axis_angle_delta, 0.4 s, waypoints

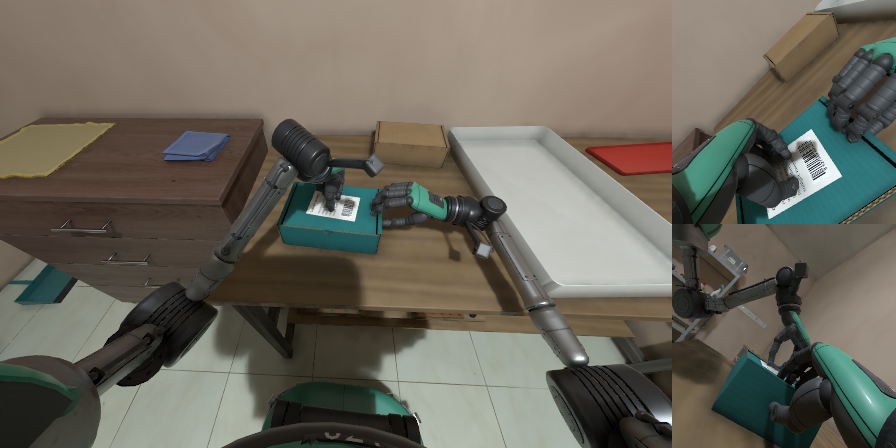R 502 -57 884, 5 82 -57, 2 57 82, 32, tips 15 24 124, 21 70 126, 4 71 126, -12 70 122, -27 71 109. L 521 56 909, 1 0 -100, -99 15 -1, 25, tips 15 -26 124, 21 -64 125, 4 -68 125, -12 -69 122, -27 -71 109. Base. Head 6 41. Camera 144 8 1270, 64 7 -76, 10 -100 -1

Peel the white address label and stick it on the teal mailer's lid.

right position: 0.1 0.1 -0.4; rotation: -0.77 0.63 0.10 0.6; gripper: 1.6; thumb: 0.0 0.0 0.0; index: 0.0 -0.3 0.0; middle: -0.1 -0.6 -0.1; little: 0.0 0.0 0.0
left position: -1.1 -2.5 -0.6; rotation: 0.26 0.93 -0.27 0.9; gripper: 2.9; thumb: -0.1 0.0 0.0; index: 0.1 -0.7 0.2; middle: 0.0 0.0 0.1; ring: 0.0 0.0 0.0; little: 0.0 0.1 0.0
base: 0.0 0.0 0.0
